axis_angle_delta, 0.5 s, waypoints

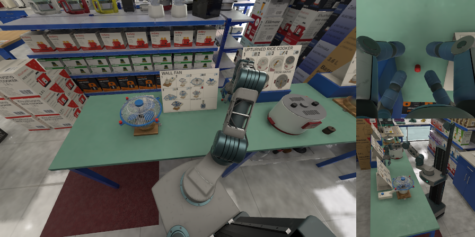R 433 -531 944, 6 -7 -100, 94 35 3, 51, tips 0 -35 158, 35 0 157, 0 35 158, -35 0 157. Base. Head -28 51. Camera 7 127 1551, 56 -30 -78, -47 -88 0

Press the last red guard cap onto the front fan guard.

position: 7.0 -2.6 -1.2; rotation: -0.84 -0.53 -0.08 0.5; thumb: 0.0 0.0 0.0; index: 0.0 0.0 0.0; middle: 0.0 0.0 0.0; ring: 0.0 0.0 0.0
base: 0.0 0.0 0.0
head: 0.1 0.0
